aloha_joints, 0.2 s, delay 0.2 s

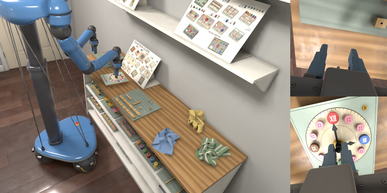R joints -37 22 79 0 -100 29, 467 79 868, 0 0 -100, 14 -99 0, 13. L joints 45 1 113 1 -110 -31, 336 472 904, 6 4 -100, 25 -97 -3, 44. Torso joints 730. Base. Camera 117 -1449 1862, 31 73 -61, 94 -32 10
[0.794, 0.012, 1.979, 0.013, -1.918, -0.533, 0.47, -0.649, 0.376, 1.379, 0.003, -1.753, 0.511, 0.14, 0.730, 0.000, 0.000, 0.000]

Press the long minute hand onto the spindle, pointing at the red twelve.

[0.794, 0.012, 1.979, 0.013, -1.917, -0.534, 0.47, -0.649, 0.377, 1.389, 0.003, -1.766, 0.511, 0.00, 0.730, 0.000, 0.000, 0.000]
